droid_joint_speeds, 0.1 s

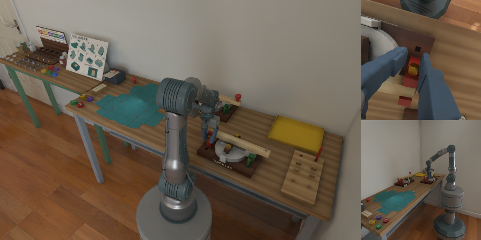R joints -14 -2 129 1 55 8, 358 86 100, -4 0 -100, -10 100 0, 26. Torso joints 62. Base. Camera -457 -446 987, 59 51 -62, 64 -77 -2

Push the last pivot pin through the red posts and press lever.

[0.00, -0.06, -0.05, 0.00, 0.11, 0.00, 0.71, 0.000, 0.000, 0.000, 0.00]
